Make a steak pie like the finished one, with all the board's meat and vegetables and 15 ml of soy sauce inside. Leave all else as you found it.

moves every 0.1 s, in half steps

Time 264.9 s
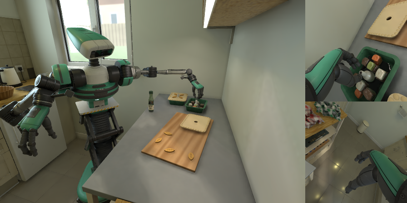C521 R403588369502600506478507403076t515501626i524592626m506593625r490540566l478539560e335580418 L593607555505600496442506582020t515471624i524436625m506436625r490460566l479461560e498564597

R582498519514532494500t500505499i500490500m500488500e548416464 L496438482504484506500t500506500i500494500m500494500
R580500518515534492500t500503498i500489500m500488500e553418471 L492448471504474509500
R580498518515534492500t500507499i500488500m500488500e565432479 L489462468504468509500
R580498518515534492500t500510500i500489500m500488500e574448486 L488474467504466509500
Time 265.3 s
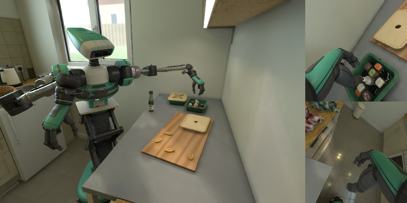C521 R421588374510598516455519413055t515508624i524578626m506578625r490540566l478539560e348563411 L591597550499600500427500569031t514477624i524430625m506430625r490460566l479461560e498561598

R582498519514534489500t500511500i500493500m500495500e575458493 L489484465506466510500
R584500520514534489500t500511500i500495500m500495500e577466499 L489490463506466510500
R584500520513532488500t500510500i500496500e574470504 L489492465506466510500
R583500522513532488500t500505499i500495499m500495499e572468509 L490490466504466509500
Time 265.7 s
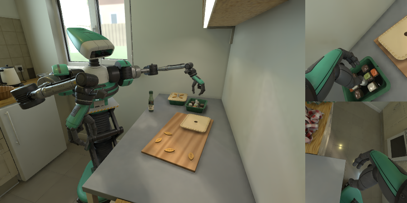C521 R440588379522595523437532429036t515520625i523571626m506571625r490540566l478539560e364555411 L588595542491600503412491547032t514477624i524430625m506430625r490460566l479461560e500559596

R583498522512532486500t500500499i500498500m500499500e570462513 L489490465504466511500
R581500521512532486500t500500499e565462517 L488492467505466512500
R577500521511532488500t501511498i500495499m500496499r500501499l501500499e565470522 L489492468504464511500
R571498518508530488500t500501501i500501500m501500500r500501500l501500500e564486524 L489492465504466511500
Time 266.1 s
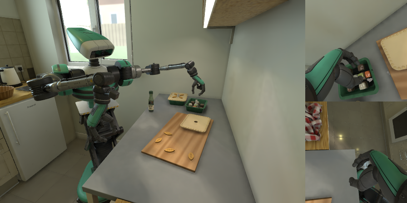C521 R458588384536590524425543450027t516525623i524567625m506568625r490540565l479539559e380548414 L585593535483599502404483522032t514477624i524430625m506430625r490460566l479461560e504557592

R555498515507522490500t500502501i500499500m500498500e548496520 L489490465502466510500
R538500510506514492500t499497502i500503501m500502501r500500501 L488492467501466512500
R518500505503508495500t500499500 L488492467501466512500
L489490468499466511500
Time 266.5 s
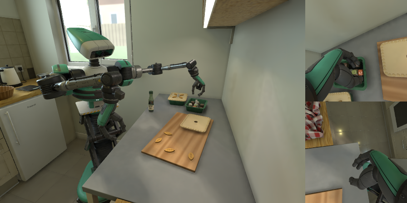C521 R466588385542588523423548459031t515524624i524570626m506569625r490540566l479539560e388547418 L583591527475597497403475497032t514477624i524430625m506430625r490460566l479461560e509556586

Rm500501500 L489490470496466512500
L487490469496466512500
R500498500 L487492469497466510500
L489492470497466510500
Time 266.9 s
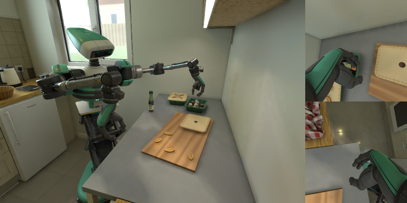C521 R465588385542588523423548459032t515523624i524570626m506570625r490540566l479539560e387547418 L580589520469594487410467473032t514477624i524430625m506430625r490460566l479461560e513554580

L489492470496466512500
L488492467496466512500
L488492467496466512500
L489492470496466512500
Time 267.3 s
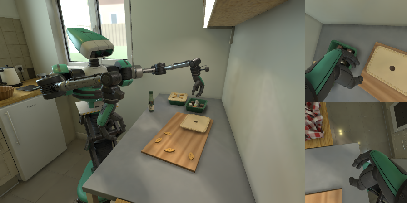C521 R465588385542588523423548459032t515523624i524570626m506570625r490540566l479539560e388547418 L577587513466591476423458452032t514477624i524430625m506430625r490460566l479461560e516553573

L488492471497468510500
L489492474497472510500
L492494480496478507500
L494496486497484505500
